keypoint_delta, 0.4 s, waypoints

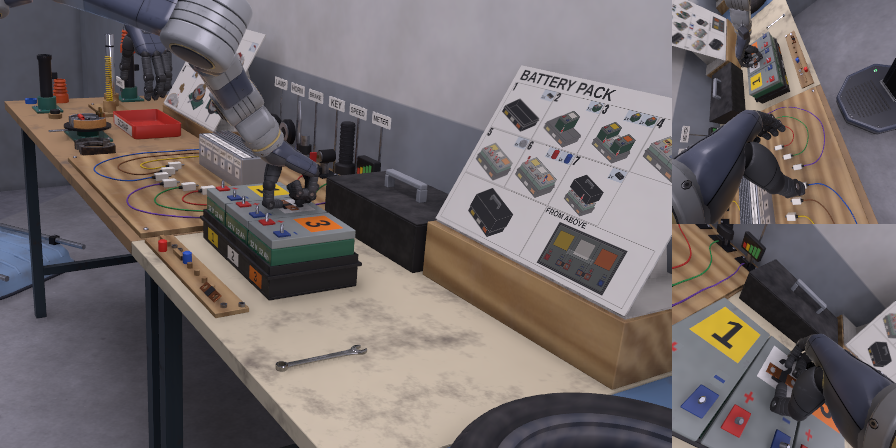R -57 440 1346, 0 100 0, 85 0 53, 14, tips 17 25 105, 18 66 106, 7 44 73, -10 40 65, -21 39 59. L -394 283 1647, -19 97 18, -69 -26 67, 85, tips 15 3 124, 21 -97 125, 4 -97 125, -12 -98 122, -27 -94 107. Base. Camera 534, 2 32 95, 100 -6 0

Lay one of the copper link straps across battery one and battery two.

R499494500508501504491501493t500507499i501494498m500500495r500500496l502501495 L500500500497498502504501496t500500499i500500500m500500500r500500500l499497499 B500500500
